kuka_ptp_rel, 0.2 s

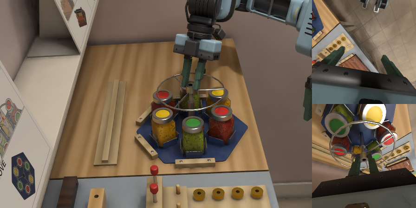R joints -41 80 88 126 93 -83 10, 397 -452 150, 39 12 -91, -29 96 0, 23. L joints 143 7 -85 88 -65 98 -97, 431 -32 252, 0 0 -100, 0 100 0, 110. Torso joints 390. Base. Camera 1119 285 805, -52 -64 -57, -74 66 -6

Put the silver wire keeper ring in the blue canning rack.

R: PTP_REL {A1 -0.26, A2 -0.19, A3 -0.66, A4 0.18, A5 -0.50, A6 0.75, A7 -0.06}
R: GRIP(13.9)
